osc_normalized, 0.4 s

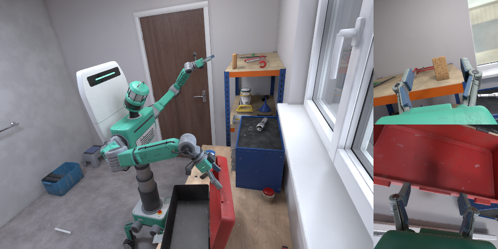R 720 -455 336, 55 11 -83, -20 98 0, 96. L 529 502 713, 94 -1 34, 0 -100 -2, 95. Base. Camera 857 -1151 950, -31 85 -43, 95 29 -11

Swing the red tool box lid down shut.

[0.002, -0.001, 0.003, -0.002, 0.001, 0.011, 0.04, 0.000, 0.000, 0.000, 0.000, 0.000, 0.000, -0.64, 0.000, 0.000, 0.000]
